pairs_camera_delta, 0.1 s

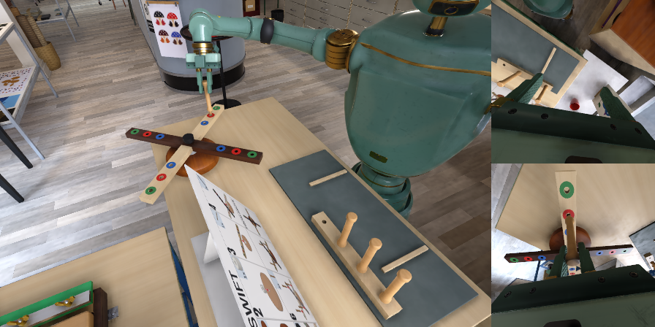R -144 -265 926, 1 92 40, 99 6 -15, 20. L 475 69 397, 5 73 69, 69 47 -55, 110. Base. Camera 625, -5 -73 -69

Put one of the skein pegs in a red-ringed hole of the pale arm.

R: position x=+0 y=+3 z=+3 rotation rx=+0.0 ry=+0.0 rz=+0.1 grip=-20 | L: position x=+0 y=+0 z=+0 | base forward=+0 left=+0 turn_left=+0.0
